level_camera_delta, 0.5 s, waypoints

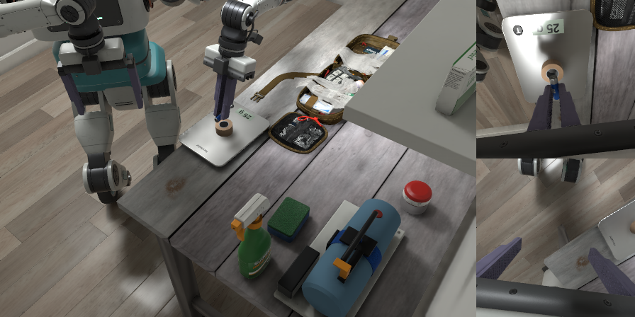R -334 682 796, 0 100 0, 99 0 12, 128. L -78 785 870, -20 94 -26, 78 0 -62, 13. Camera 878, -3 74 67, 100 4 0

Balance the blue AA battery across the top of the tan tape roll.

R500500500 L501509507500500500487
